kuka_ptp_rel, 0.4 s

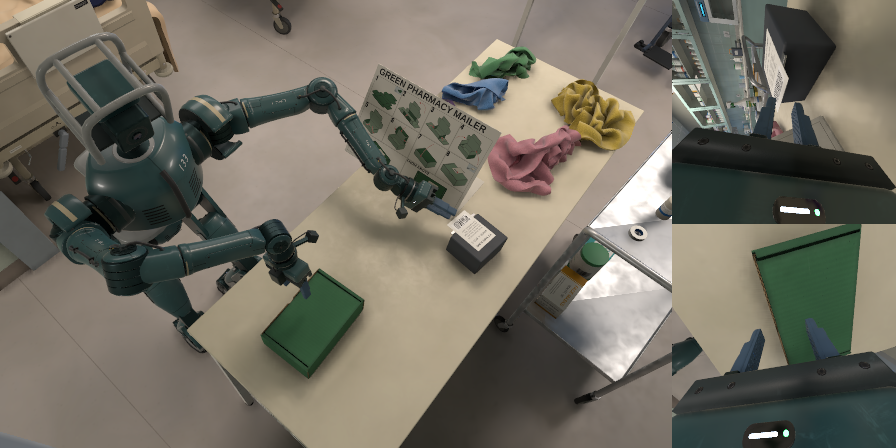R joints 121 3 -116 79 -66 70 -22, 509 28 123, 21 0 -98, 98 0 21, 58. L joints 98 59 -119 78 13 -30 -2, 686 488 79, 90 28 -34, -37 6 -93, 24. Torso joints 316. Base. Camera 903 -315 1248, -33 42 -85, 79 62 0

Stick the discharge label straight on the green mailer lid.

L: PTP_REL {A1 -1.04, A2 -3.57, A3 0.33, A4 -5.25, A5 1.59, A6 2.31, A7 -0.56}
